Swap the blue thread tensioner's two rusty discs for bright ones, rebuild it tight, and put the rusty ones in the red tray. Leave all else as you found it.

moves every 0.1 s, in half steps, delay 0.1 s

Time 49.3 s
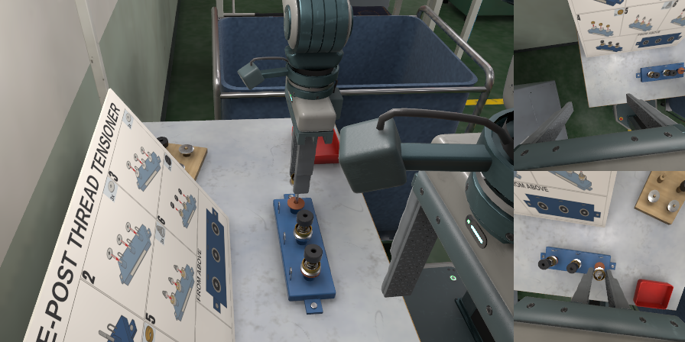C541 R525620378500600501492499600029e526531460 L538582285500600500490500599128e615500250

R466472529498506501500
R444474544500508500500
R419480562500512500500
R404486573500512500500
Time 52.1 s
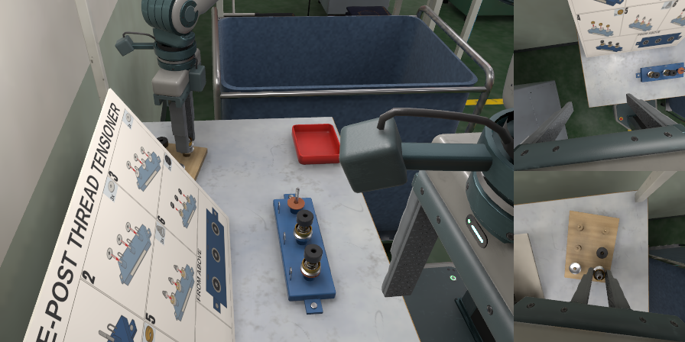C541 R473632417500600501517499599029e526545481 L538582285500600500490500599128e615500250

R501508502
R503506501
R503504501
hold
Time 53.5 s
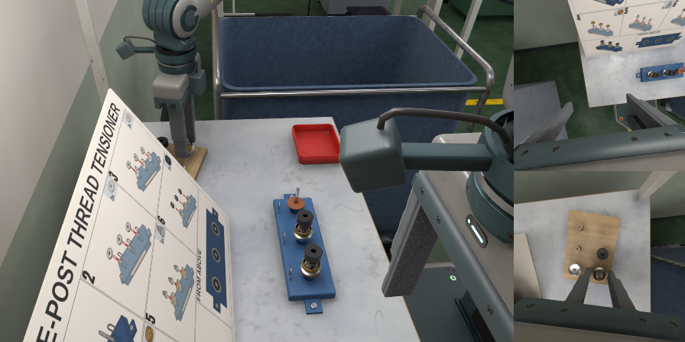C541 R473633417500600500517500599040e526547481 L538582285500600500490500599128e615500250

R506444498500498500500
R529432482500494500500
R558430462500490500500
R587440442500488500500e504456488
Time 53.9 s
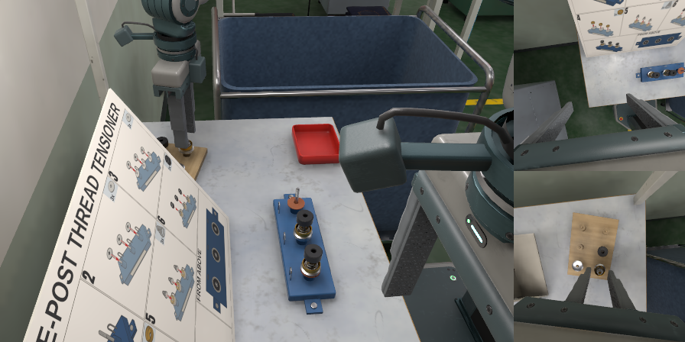C541 R473626416500600500516500599040e527543481 L538582285500600500490500599128e615500250

R604454431500486500500e503458480
R614470424500484500500e500464468
R617482421499484498500
R619488420499484498500
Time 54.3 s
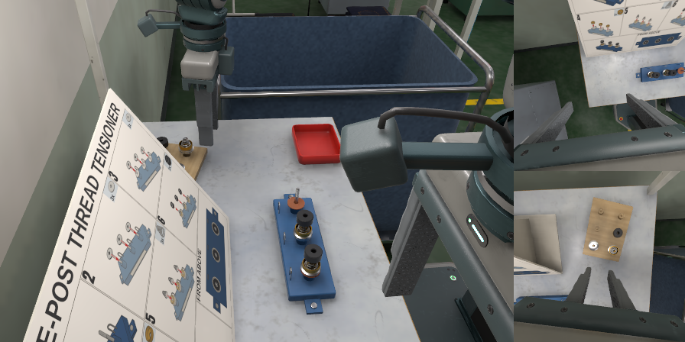C541 R488618405499600500509500600040e527535480 L539582285500600500490500599128e615500250

R618494419499484498500
R618498419499484498500
R619506420499484498500
R615516422499486498500e493498429
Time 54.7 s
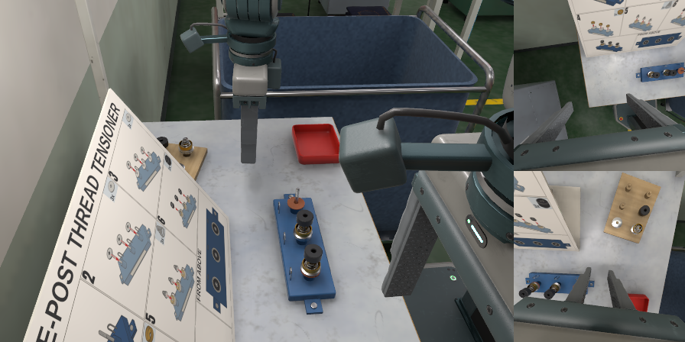C541 R506617392499600500500500600040e527532473 L538582285500600500490500599128e615500250

R607532427499486498500e493506428
R575556451
R544578474
R519578493
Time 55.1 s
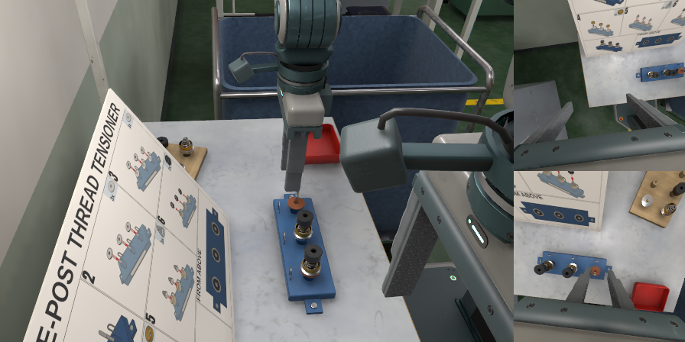C541 R522621379500600500492500600040e526532462 L538582285500600500490500599128e615500250

R506564500
R503538501
hold
hold
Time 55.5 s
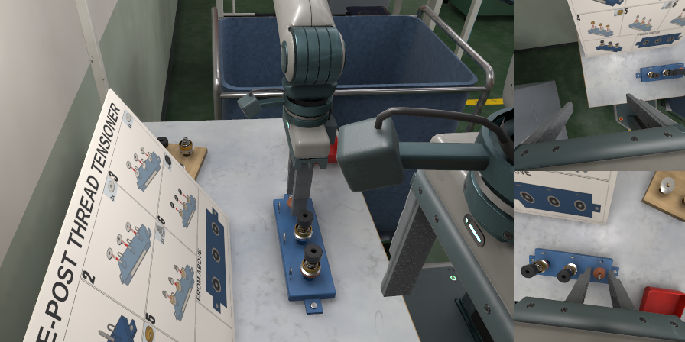C541 R524632378500600500492500600040e524539459 L538582285500600500490500599128e615499250

hold
hold
R501500504500498500460
hold
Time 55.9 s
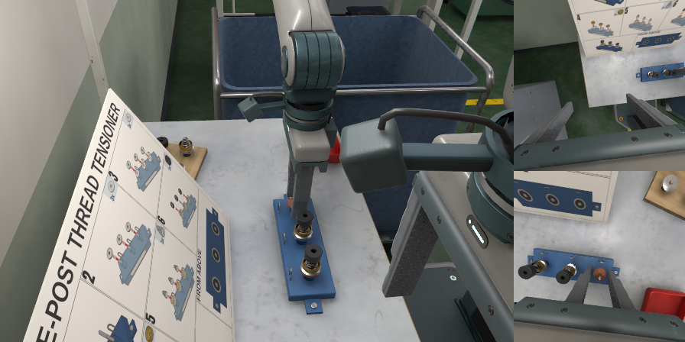C541 R524633378500600500492500600040e524540459 L538582285500600500490500599128e615500250

hold
R501498502
R501494502
R501482502
R501462502
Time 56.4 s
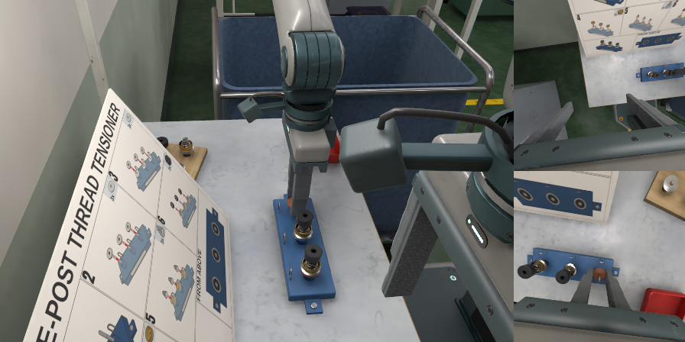C541 R524633378500600500491500600029e524540459 L538582285500600500490500599128e615500250

R501432502
R504408509
R511408543e515442548
R518428583e518450583
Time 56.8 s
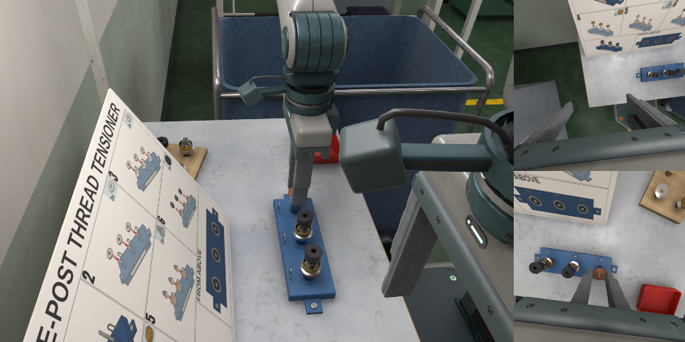C541 R524625378500600500491500600029e525535461 L538582285500600500490500599128e615500250

R524456620e522466614
R529480639e525484634
R531500647e529500639
R530512645e534510635
